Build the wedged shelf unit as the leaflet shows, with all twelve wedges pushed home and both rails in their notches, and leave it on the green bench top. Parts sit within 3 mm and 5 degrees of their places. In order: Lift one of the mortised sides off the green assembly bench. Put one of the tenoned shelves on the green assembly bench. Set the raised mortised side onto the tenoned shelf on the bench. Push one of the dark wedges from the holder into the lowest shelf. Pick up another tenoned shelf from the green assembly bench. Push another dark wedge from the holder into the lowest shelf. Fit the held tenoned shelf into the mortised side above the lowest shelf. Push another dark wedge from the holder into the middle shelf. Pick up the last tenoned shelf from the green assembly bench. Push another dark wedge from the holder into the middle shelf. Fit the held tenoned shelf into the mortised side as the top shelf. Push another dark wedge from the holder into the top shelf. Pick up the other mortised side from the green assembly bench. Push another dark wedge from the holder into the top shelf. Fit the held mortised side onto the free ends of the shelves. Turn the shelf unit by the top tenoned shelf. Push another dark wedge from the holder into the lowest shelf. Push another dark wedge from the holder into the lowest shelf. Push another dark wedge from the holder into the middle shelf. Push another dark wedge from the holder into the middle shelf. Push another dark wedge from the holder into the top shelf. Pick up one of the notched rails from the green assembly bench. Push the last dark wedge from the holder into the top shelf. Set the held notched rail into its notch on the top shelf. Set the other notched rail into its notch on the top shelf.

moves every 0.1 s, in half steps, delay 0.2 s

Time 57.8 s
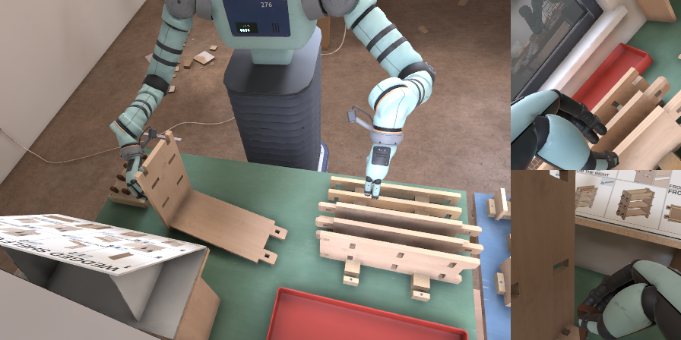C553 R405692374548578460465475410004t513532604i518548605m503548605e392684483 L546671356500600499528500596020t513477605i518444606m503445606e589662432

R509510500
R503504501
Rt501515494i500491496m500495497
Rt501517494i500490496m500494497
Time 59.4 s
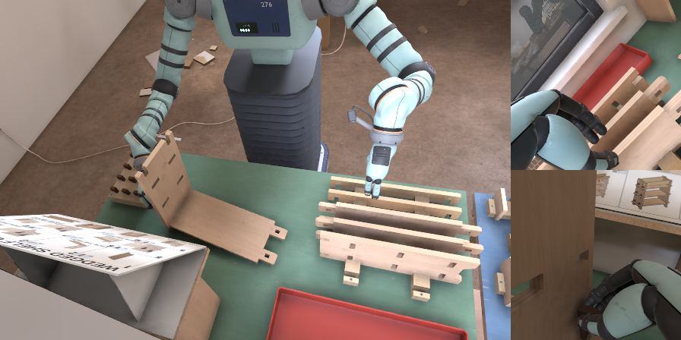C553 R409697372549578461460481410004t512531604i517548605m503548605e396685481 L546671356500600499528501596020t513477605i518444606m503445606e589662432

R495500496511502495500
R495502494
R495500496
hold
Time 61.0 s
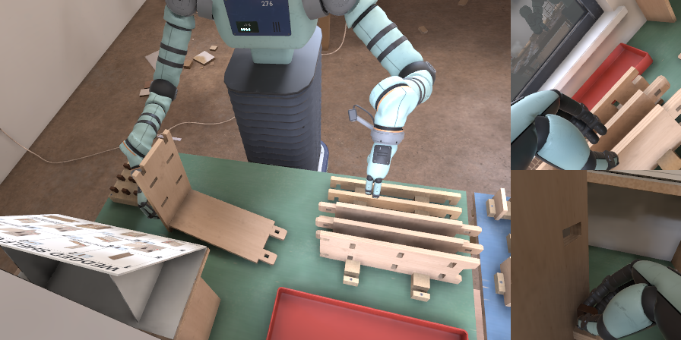C553 R406705370553579469457493410006t513529605i517549604m504548604e396683477 L546671357500600499528501596020t513477605i518444606m503445606e588662432

R501500502t500495500i500508501m499508502
R497496504t500494500i501509501m499510502
R497492504i501509502m500511503
Rt500498500i500502501m500509502
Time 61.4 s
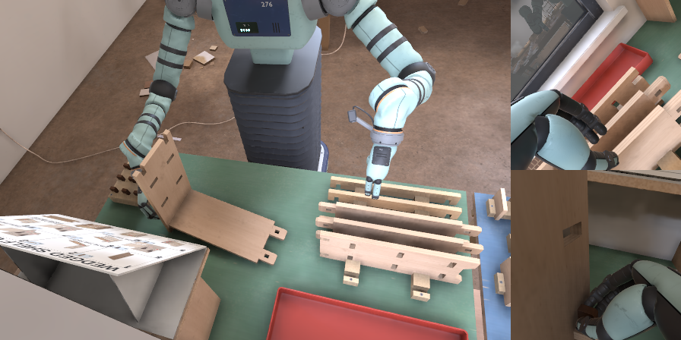C553 R406705370553579470457494410013t513526604i517553604m504550603e396683477 L546671356500600499528501596020t513477605i518444606m503445606e589662432

Ri500498500
Rm500499500
R499496503m500496500
R497492504 L503498501
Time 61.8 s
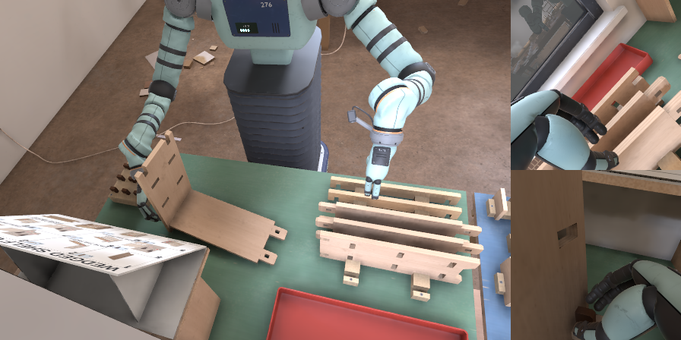C553 R406704370553580470457494410023t513523604i518557605m503560606e396683477 L546671356500600499528501596020t513477605i518444606m503445606e589662432

R488478508 L517508489
R479464520499498498500 L533520477
R472462546498498496500 L546532467
R463468573498496496500 L550540466500500500500
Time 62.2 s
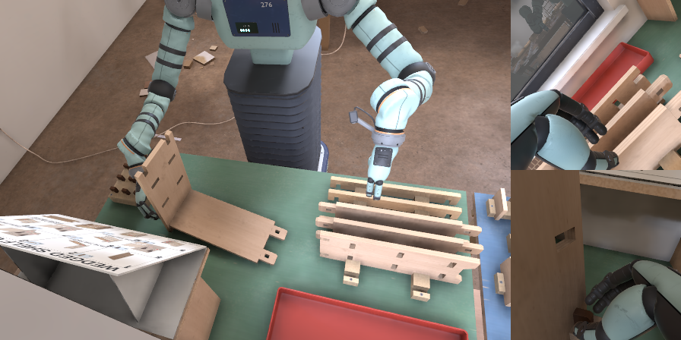C553 R404701371553579470457494410021t513523604i518556605m503556606e394682479 L548672354500600500528500596020t513477605i518444606m503445606e589663433

R460478597497494495500e466512583 L536542475
R458484611496492493500e467510598 L519544488
R456492617498488492500e467500602 L508546498
R456498617499486489500 L501546502
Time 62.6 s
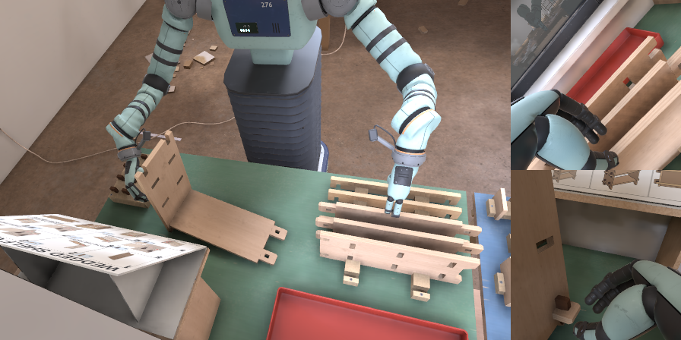C553 R396696388556577470460494409020t513523604i518556605m503556606e386684496 L557682348499600500528500596020t513477605i518444606m503445606e588665434

R459506609503486487500 L499552503
R463514595505486488500 L499560503
R472516568504488491500 L501562502
R482514543503492492500 L500558500t500496500i500504500m500503500
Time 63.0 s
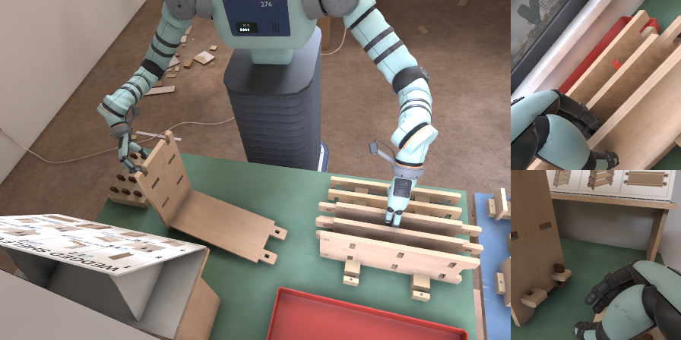C553 R387696412564573476468496405020t513523604i518556605m503556606e380682517 L557693348500600500528500596020t513477605i518444606m503445606e586670437

R489510523502496495500 L500544500t500494500i500506500m500506500
R496504509 L501528502t500494500i500507500m500505500
L501512502t500494500i500507500m500506500
Lt500499500i500507500m500506500
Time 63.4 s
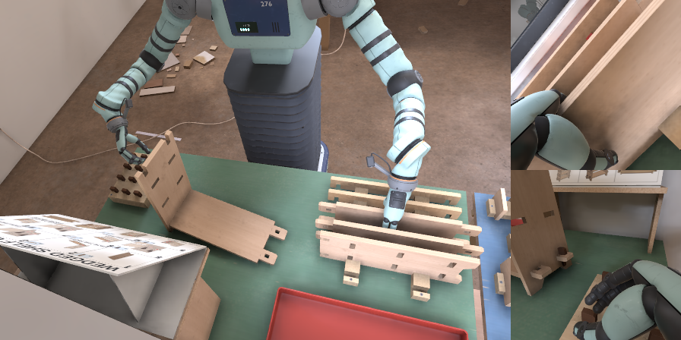C553 R384699420568571480472499404020t513523604i518556605m503556606e379681521 L557705347500600500528500596012t513473605i518448606m503450606e585673439

L501508502t500494498i500504498m500502498
Lt501485495i499510496m500504497
R501496502 Lt503476490i499514493m501507496
Lt503473488i499515492m501508496
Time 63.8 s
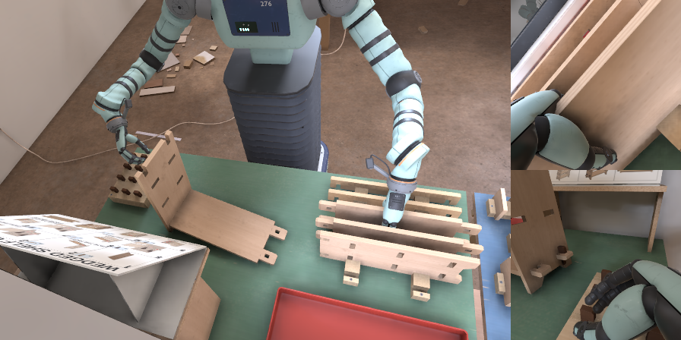C553 R383699420568570480472499404020t513523604i518556605m503556606e379681521 L557705347500600500528501596008t512473605i518453606m503452606e584673439

Li499516493
Lt503474489
hold
hold
hold
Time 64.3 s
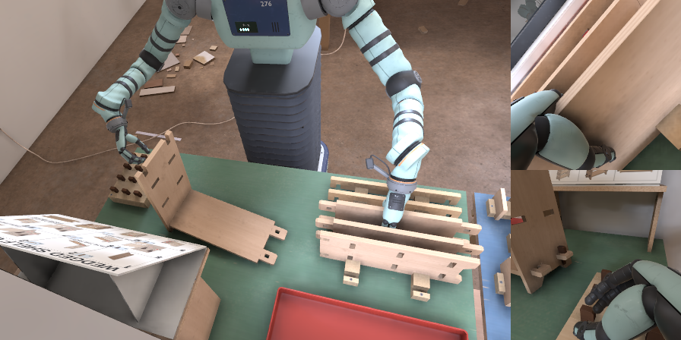C553 R383699420568570480472499404020t513523604i518556605m503556606e379681521 L557705347500600500528500596006t513472605i518453606m504452605e584673439

R504496498
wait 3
R504504482500498500500
R504512464e506510459
R504520464503500501500e511512461
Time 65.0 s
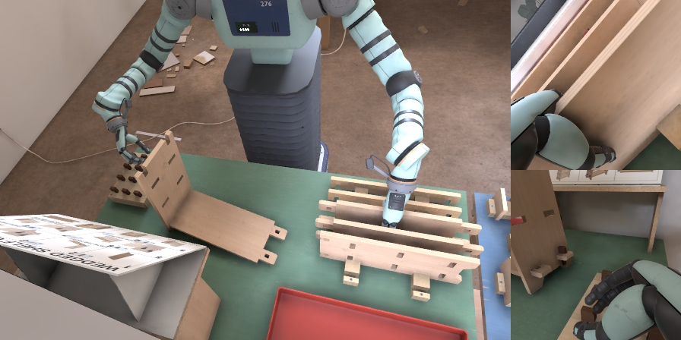C553 R384699420568570480473499404020t513523604i518556605m503556606e379681519 L557705347500600500528500596006t513472605i518453606m504452605e584673439

R506528477t500502500i500498500m500496499
R504528489t500504500i500496500m500494499
R501526497t500504500i500496500m500494500
R500514500t500504500i500495500m500495500
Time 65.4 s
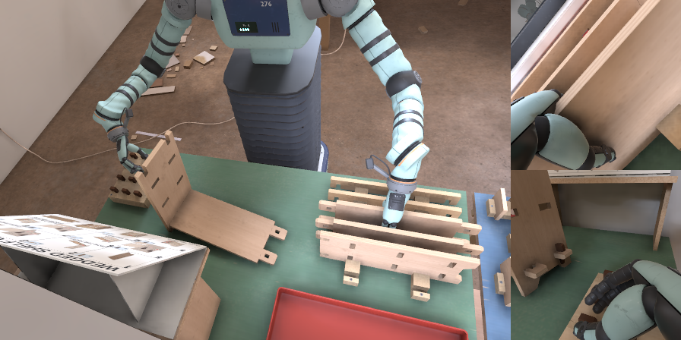C553 R384705413568571482473501404018t513524604i518555605m503554605e382684513 L557705347500600500528500596006t513472605i518453606m504452605e584673439

Rt500504500i500495500m500496500
Rt500504500
Rt500504499i500497499m500498499
Rt501514494i499491496m500495497
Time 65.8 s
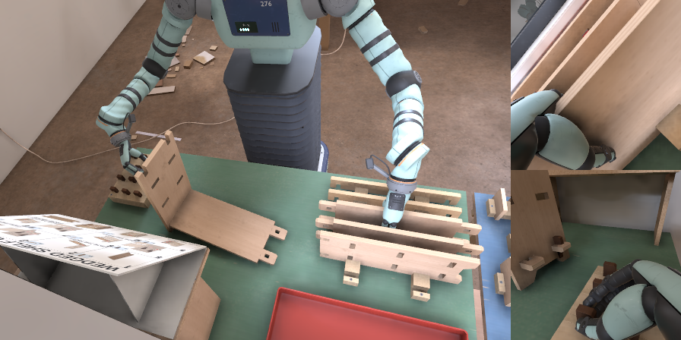C553 R384708413568571481473501404008t513528604i518549605m503548605e383684513 L557705347500600500528500596006t513472605i518453606m504452605e584673439

Rt503523489i499486493m501492496
R503494501 L502504504
R503478501t503524489i499485493m500491496 L502488504
R502458499 L502466504e500496496
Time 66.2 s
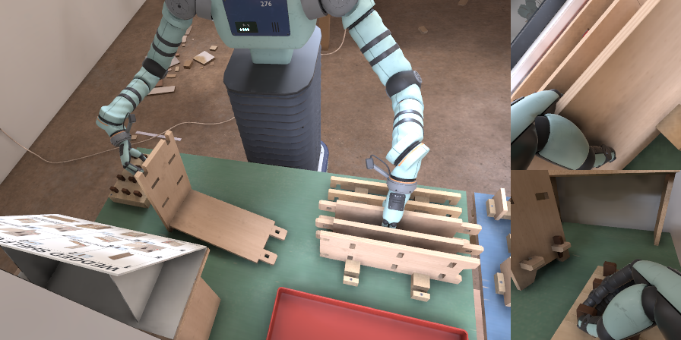C553 R384708413568571481473501404003t513531603i518547604m504547605e383684513 L557705347500600500528500596006t513472605i518453606m504452605e585673439

R509446495496500502500m500490495 L501442502
R522442486494502505500t503523490i497486494m501491496 L500424504
R549446464490506512500t503521490i497488494m501492496 L499408503
R575454440486508516500t503520491i497489495m501493496e526520453 L500394500
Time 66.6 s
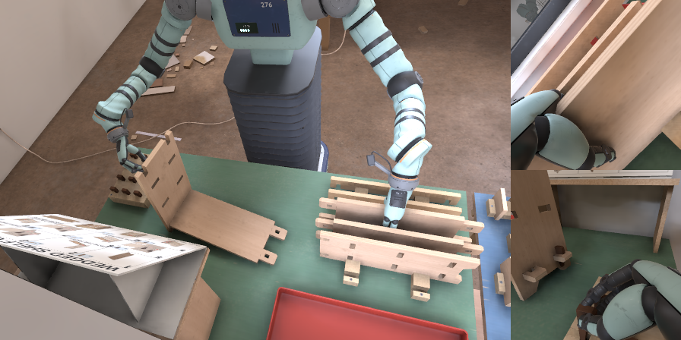C553 R386699412567572480473499404003t513531604i520546604m503547605e380682513 L557697347500600500528500596006t513471605i518453606m504452605e586671437

R589464428483508520500t502518492i498489495e545532439 L502392499
R593476430483510520500t502517493i498489495e558536437 L503398501
R584494444482512518500m501493497 L501422502
R569510458484510517500 L500448504
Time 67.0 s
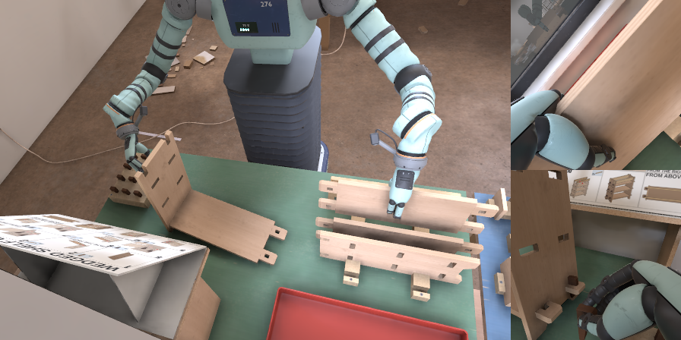C553 R402691398556577469468485406003t513531604i518547604m503547605e388687501 L557677347500600500528500596006t513471605i518453606m504452605e588661432

R548518476489506510500 L500468504t504474488i499516492
R527520491t502518492i499488495 L499482503
R510514497
R504506500
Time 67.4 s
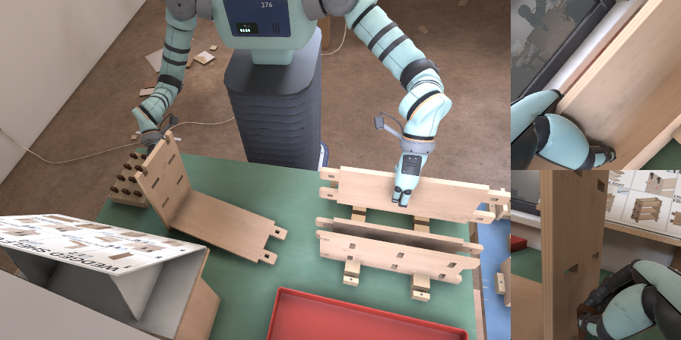C553 R415693389546578459465474410004t513531603i517547604m504547605e399693497 L558668347500600500528500596006t513471605i518453606m504452605e589658430

R501502502t503519491i500487494
hold
hold
Rt502519492m500492496
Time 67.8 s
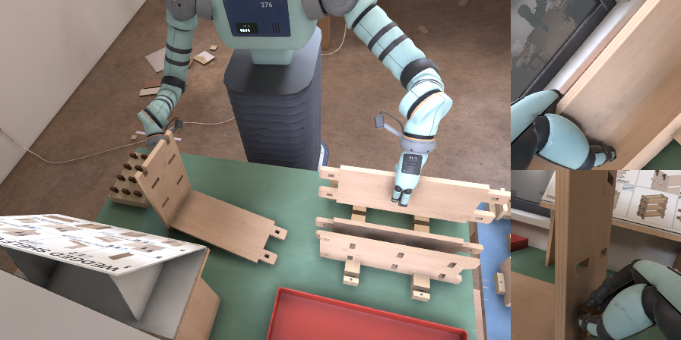C553 R416695389546578459465474410003t513531603i517547605m504547605e400693497 L558667347500600500528500596006t513471605i519453605m504452605e589658430

Rt502520491
R497498504i500486494
R496498505
hold
Rt502520492i498488495
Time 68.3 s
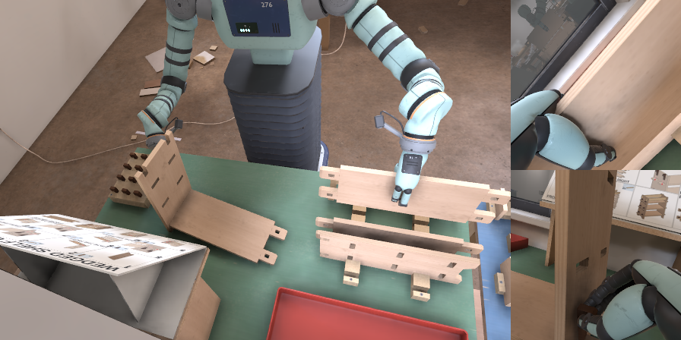C553 R416695389546578459465474410003t513531603i518547604m504547605e399693498 L558667347500600500528500596006t513471605i519453605m504452605e589658430

hold
hold
R500502500495506503500t503519492
R502506499490510503500t503518493i498489495m499493496
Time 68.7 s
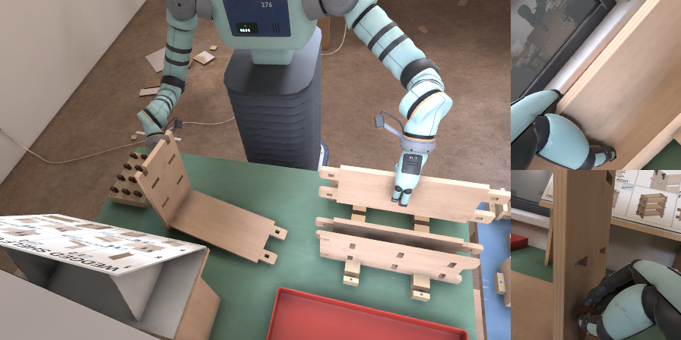C553 R416695389546578459465474410003t513531603i519547605m505547605e399693498 L558667347500600500528500596006t513471605i519453605m504452605e589658430

R503506501492506502500t502517493
R499504503
R500502504m501494497
R498502505502500499500t502518493
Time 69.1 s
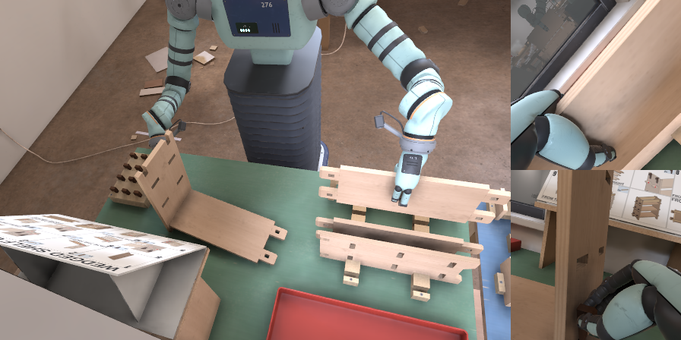C553 R416697388543577453461469413003t513531604i517547605m503546604e403695499 L558667347500600500528500596006t513471605i519453605m504452605e589658430

R498500505511502495500t502518492i500487494
R499498503520504490500t502519492m500493497
R500498500525504487500
R498498501528504488500t502521491
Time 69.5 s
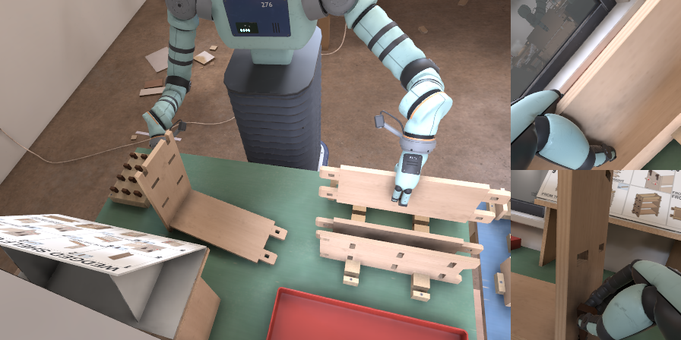C553 R416697389545578457460475412003t513531604i516547604m504546604e403694497 L558667347500600500528500596006t513471605i519453605m504452605e589658430

R496498500522504491500
R495500496514504493500
R495502494507502496500
R495504494
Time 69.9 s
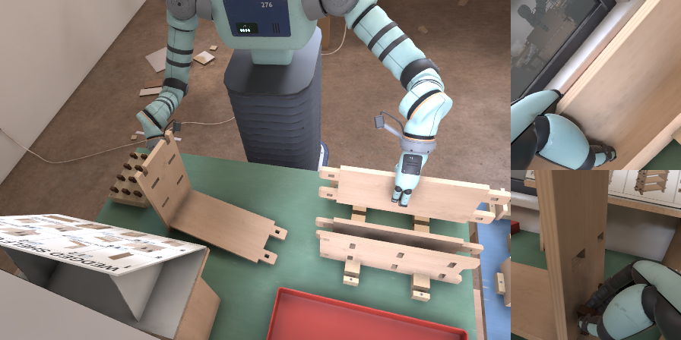C553 R416698388550581469455493411004t512530604i516546604m504547605e402692491 L558668347500600500528500596006t513471605i519453605m504452605e589658430

R495502496
hold
Rt503520491i501489495
hold
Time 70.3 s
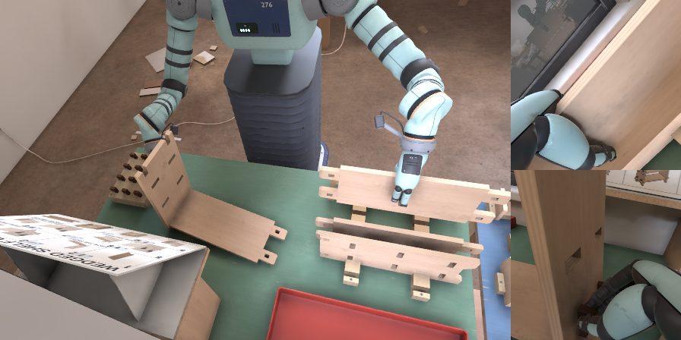C553 R415699387550581471455496411003t512530604i515546604m503546604e401692490 L558668347500600500528500596006t513471605i519453605m504452605e589658430

R499498503
R497508504
R495520503
R495524503
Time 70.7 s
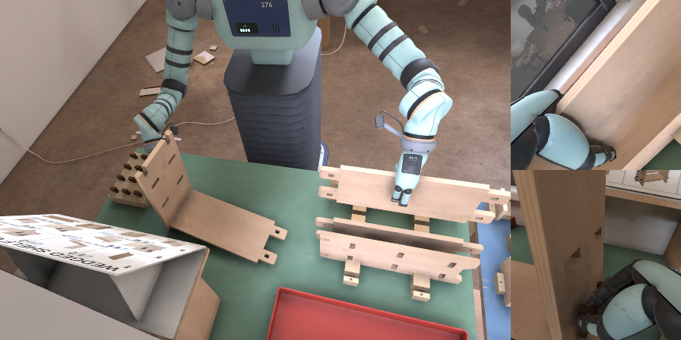C553 R415699387550581470455495411003t513531604i516547604m503547605e401692491 L558667347500600500528500596006t513471605i519453605m504452605e589658430

R495526503
R495524503
R495520503t501515494i501491496m500494497
Rt500505498i500497499m500498499
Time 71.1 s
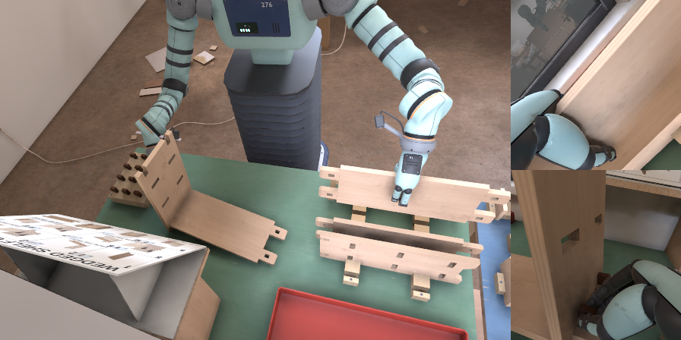C553 R414704387550581470455495411003t513531603i516547604m504546604e402693492 L558667347500600500528500596006t513471605i519453605m504452605e589658430

Rt500499500i500501500m500501501
R498512501i499502500m500502501
R498508501t500499500i499502500m499503502
R499504503t500499499i500503500m499505502
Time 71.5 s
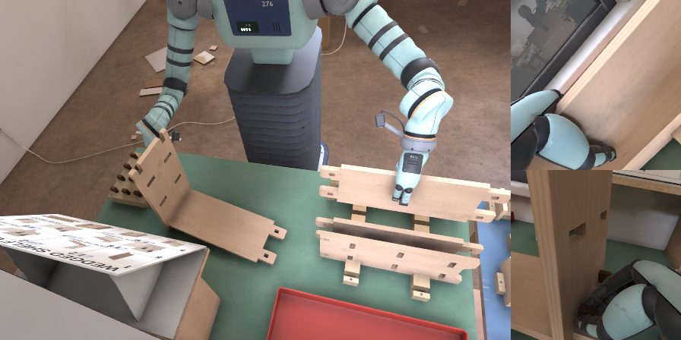C553 R414705387550581470455495411006t513528604i516548604m504546603e402693492 L558667347500600500528500596006t513471605i519453605m504452605e589658430

R499500503t500497500i500505501m499510503
R497496504t500496500i501505501m499512503
R497492504i501505501m500513504
R497494504m500511503 Lt504475489
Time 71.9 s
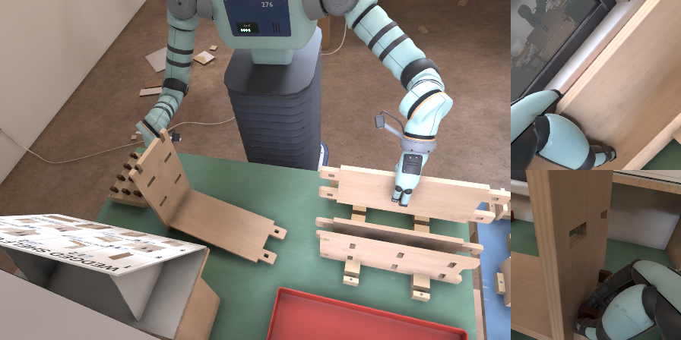C553 R414705387550581470455495411012t513526604i516552604m504548603e402693492 L558668347500600500528500596006t513471605i519453605m504452605e589658430

Ri501501500m500508502
Rt500500501m500499500
Rt500500501m500495499
R499496503
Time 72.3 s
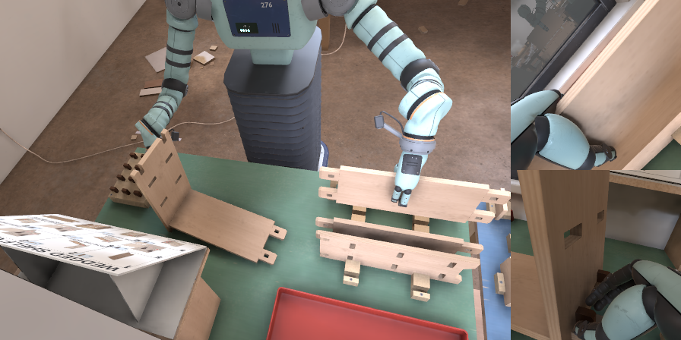C553 R414705387550581470455495411022t512523604i517555605m503561606e402693492 L558667347500600500528500596006t514471605i519453605m504452605e589658430

hold
R494486505 L492492506497504495500
R486468512 L480486510491512487500
R480450522 L469478514485520479500
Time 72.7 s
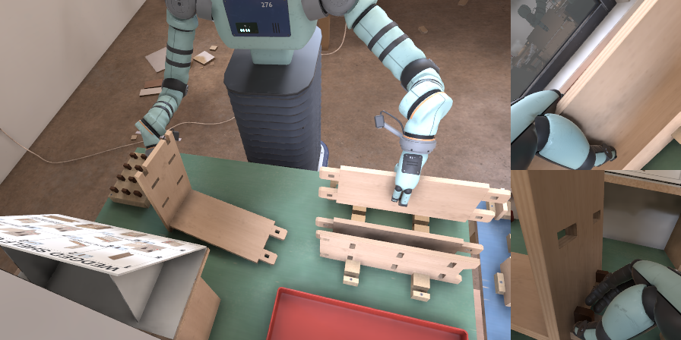C553 R414704387550581470455496411020t512523605i518555605m503556605e401692492 L558667347500600500528500596006t514471605i519453605m504452605e589658430

R484432535501498497500 L461474515483526475500
R499418547504496498500 L455470518482530473500
R522408556504496498500 L454468519483532475500
R543410550504496498500e484486486 L454466516482532478500
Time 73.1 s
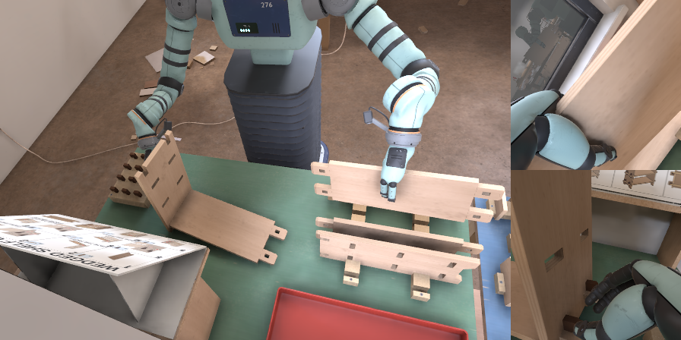C553 R410692393551581471455496411019t512523605i518555605m503556605e395690494 L551664349516598487544505590006t514471605i519453605m504452605e589657429

R561422532505496497500e495484464 L452466516482532478500
R563440513 L447466516483534480500
R547460503502496499500 L444464513483534480500e478498484
R528476502 L439464513483534480500
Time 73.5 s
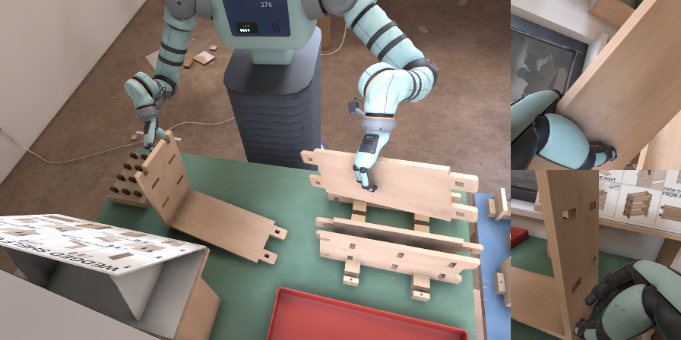C553 R421675401552581474457499410019t512523605i518555605m503556605e393687488 L541657352528591469565506575006t514471605i519453605m504452605e587656427

R514488502 L436466515482534482500
R505494502501500497500 L434470516480534483500
L433474514479534481500
L432484512478534482500
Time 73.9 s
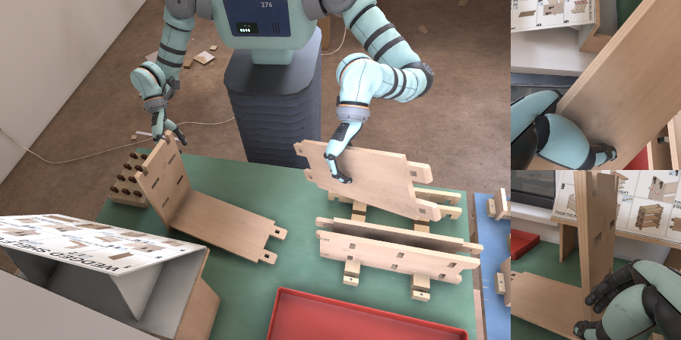C553 R426671401553581476458500409019t512523605i518555605m503556605e394686485 L527650353530581449583504555006t514471605i519453605m504452605e581655423

L431492510477534485500
L432500508477534485500
L432508508478532482500e467522497
L433518505478530480500
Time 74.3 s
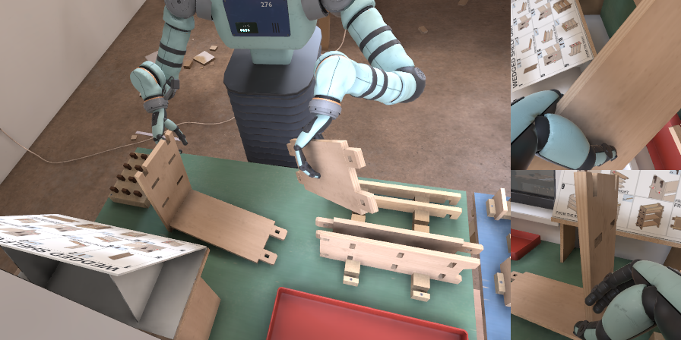C553 R426671401554581476458500409019t512523605i518555605m503556605e394686485 L512647354525566429595499532006t514471605i519453605m504452605e576656421

L432526503481530476500
L437534503484528472500
L441544503485528471500
L445548501483528471500
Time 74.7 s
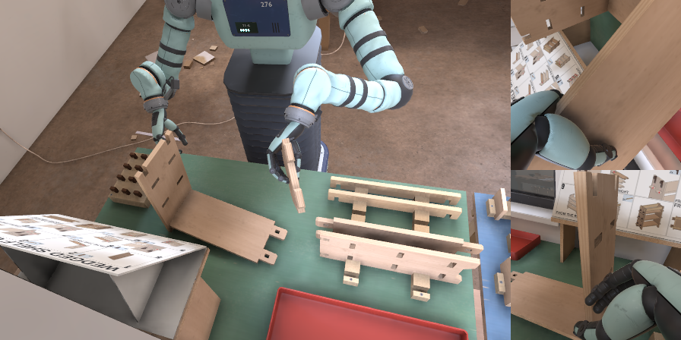C553 R426671401554581476458500409019t512523605i518555605m503556605e394686485 L497652354517551416598485510006t515471605i519452605m504452605e568659419

L451552500481528472500
L455556500480528474500
L460556500480526474500t502474488i498517492m500507497
L466554499479526472500
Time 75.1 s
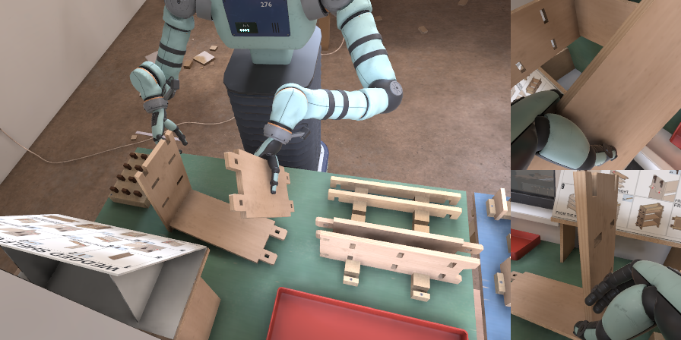C553 R426671401554581476458500409019t512523605i518555605m503556605e394686485 L484664353508536407593463494006t515471605i519452605m504452605e563661419

L470554499479526472500
L475550499481526472500
L478546500481526472500t501475489
L482542500480524470500
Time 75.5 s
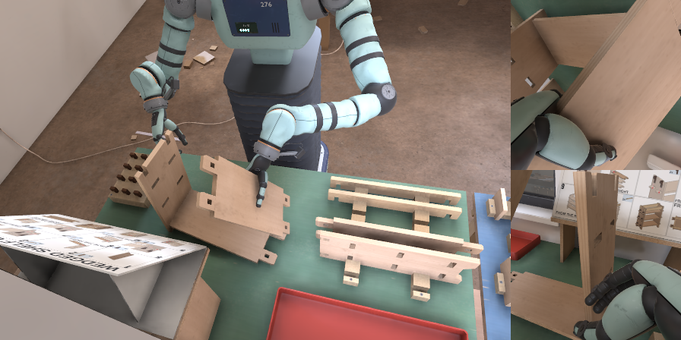C553 R426671401554581476458500409019t512523605i518555605m503556605e394686485 L476676352495521402580443484006t515471605i514452605m504453605e561662419

L485538501478522471500
L487534500478522471500
L489528501480522470500
L492522502479520468500t500475489i503518492
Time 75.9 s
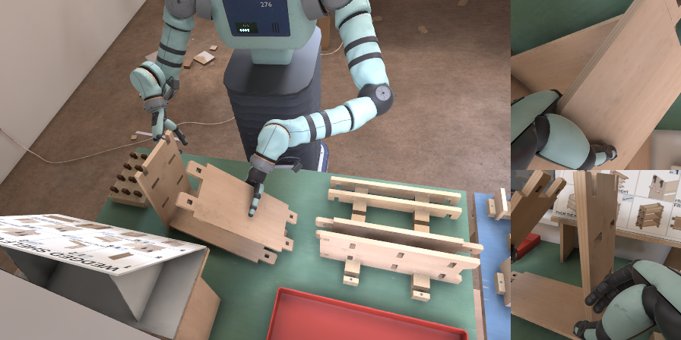C553 R426671401554581476458500409019t512523605i518555605m503556605e394686485 L471685351480508402562423482006t514471605i514452605m504453605e559662418

L496518500479518468500
L496512500477518469500
L496508502477516469500
L492506506483512475500
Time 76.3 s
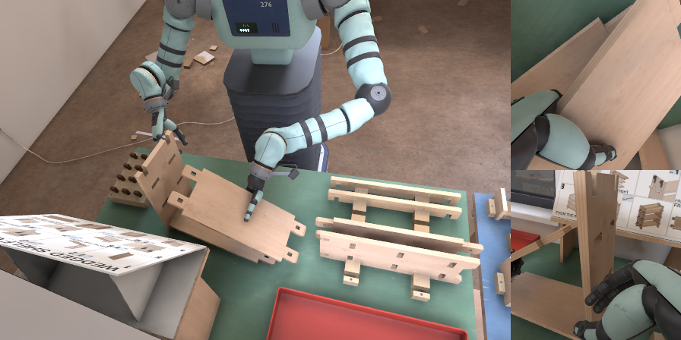C553 R426671401554581476458500409019t512523605i518555605m503556605e394686485 L468690351466499406538408488006t514471605i514452605m504453605e557659416

L483506511491506487500t500475489
L483506511497502495500
L488502508
L496500505500500500500
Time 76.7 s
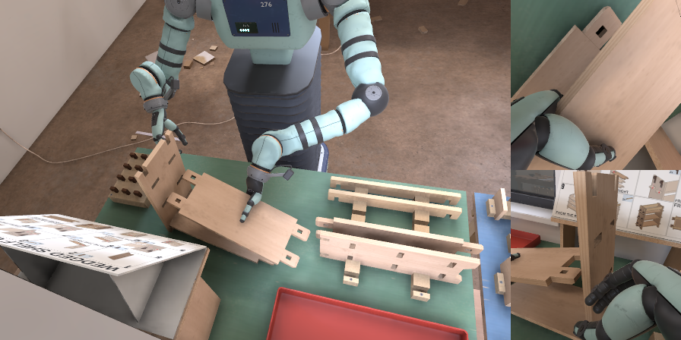C553 R426671401554581476458500409019t512523605i518555605m503556605e394686485 L465693352459494409523403496006t513471605i514452605m504453605e554659415

hold
L502496504
hold
hold
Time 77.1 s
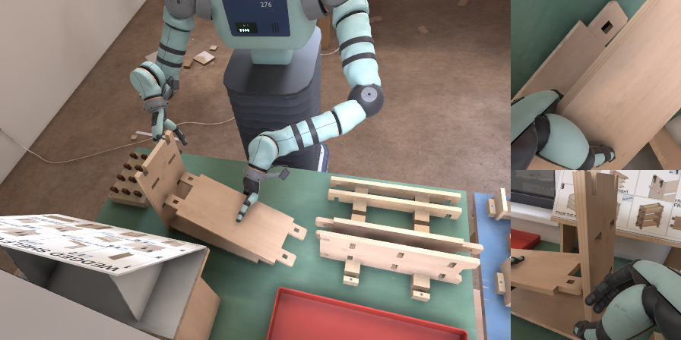C553 R426671401554581476458500409019t512523605i518555605m503556605e394686485 L464693353459495409522403496006t512471605i514452605m504452605e553659416

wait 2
R504496503 L503494501t500475489i502519491m500507497
L504494503
Li501518492
Li498514494m500509496
hold
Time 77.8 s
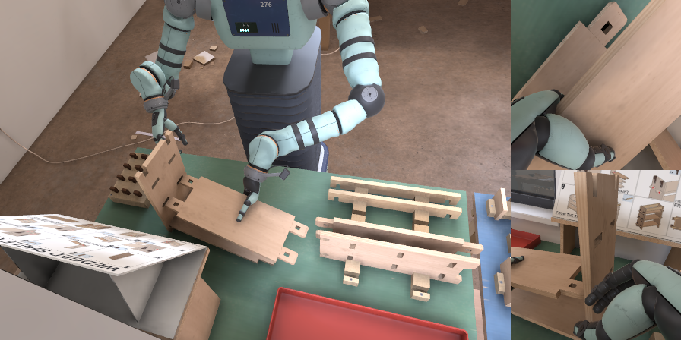C553 R426671401554581476458500409019t512523605i518555605m503556605e394686485 L465693353459495409522403496006t511471605i519454605m504451606e553659416

L501496502
L501496502503500505500t504475489i501516493
L501496502505500509500
L503498501505500509500i499514494
